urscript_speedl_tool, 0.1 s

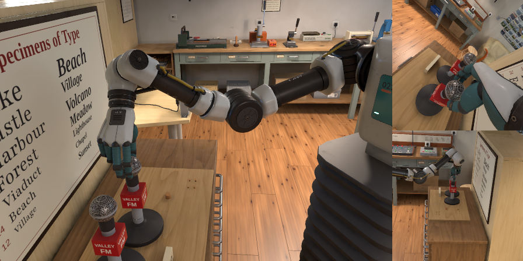R -170 382 584, 0 100 0, -5 0 -100, 50, tips 15 12 124, 24 77 126, 7 77 126, -10 40 66, -21 39 60. Base. Camera 597, -1 45 89, 100 3 0

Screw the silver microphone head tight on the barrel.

speedl(in_tool([0.000, 0.000, 0.000, 0.00, 0.00, 0.00]), a=5)
rq_move(131)
set_thumb([0.000, 0.000, 0.000])
set_index([0.000, -0.015, 0.000])
set_middle([0.000, -0.021, 0.000])
set_ring([0.000, 0.000, 0.000])
set_little([0.000, 0.000, 0.000])
set_base([0.000, 0.000, 0.00])
